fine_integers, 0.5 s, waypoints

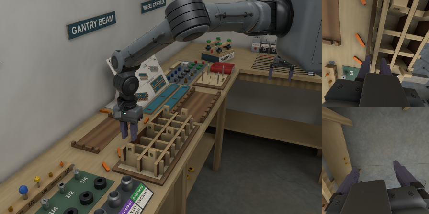R 533 -196 930, 0 0 -100, -43 -90 0, 94. L 40 688 966, 0 0 -100, -56 -83 0, 28. Base. Camera -873 726 1551, 88 -15 -46, -17 -98 -1
53334,-19637,92987,-30625,7000,14,9400,3974,68801,96616,-30028,9119,-43,2831,0,0,0

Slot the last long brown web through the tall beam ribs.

53358,-19649,93000,-30626,6999,9,9400,3376,69392,93449,-30042,9132,121,2831,5,-3,0
